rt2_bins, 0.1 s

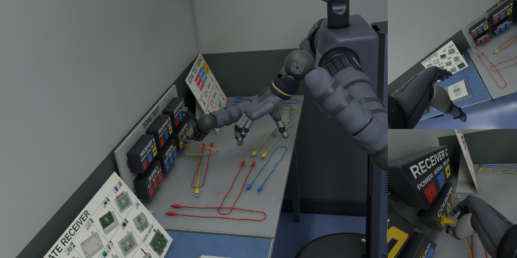R 670 -160 75, 66 -10 -74, -17 -98 -2, 13, tips 15 27 124, 15 67 126, 6 43 73, -10 40 65, -21 40 59. L 316 462 393, 0 0 -100, -100 0 0, 96, tips 15 12 123, 21 -106 124, 4 -106 125, -13 -107 122, -28 -104 102. Base. Camera 274 1544 953, 18 -88 -43, -98 -13 -15

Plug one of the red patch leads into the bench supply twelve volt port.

0 123 128 139 125 128 140 220 128 128 128 128 128 128 128 128 128 128 128 128 128 128 128 128 128 128 128 128 128 0 128 128 128 128 128 128 128 128 128 128 128 128 128 128 128 128 128 128
